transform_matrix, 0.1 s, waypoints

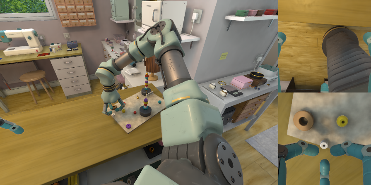R 467 -414 45, 0 0 -100, -91 42 0, 23, tips 0 -20 132, 17 10 132, -17 10 133. L 452 8 263, 0 0 -100, 0 -100 0, 142, tips 0 82 147, 71 -41 147, -71 -41 147. Head -57 36. Camera 74 -75 535, 44 -68 -59, -83 -55 0
right matrix: -0.417 -0.909 -0.003 0.467 -0.909 0.417 -0.002 -0.414 0.003 0.002 -1.000 0.045; gripper: 0.023; thumb: 0.000 -0.020 0.132; index: 0.017 0.010 0.132; middle: -0.017 0.010 0.133
left matrix: 1.000 0.000 -0.002 0.452 0.000 -1.000 0.002 0.008 -0.002 -0.002 -1.000 0.263; gripper: 0.142; thumb: 0.000 0.082 0.147; index: 0.071 -0.041 0.147; middle: -0.071 -0.041 0.147
head: -0.988 0.624

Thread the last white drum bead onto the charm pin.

right matrix: -0.421 -0.907 0.001 0.467 -0.907 0.421 0.004 -0.414 -0.004 0.001 -1.000 0.021; gripper: 0.022; thumb: 0.000 -0.018 0.132; index: 0.015 0.009 0.133; middle: -0.015 0.009 0.133
left matrix: 1.000 0.013 -0.003 0.452 0.013 -1.000 0.002 0.008 -0.002 -0.002 -1.000 0.262
head: -0.973 0.627
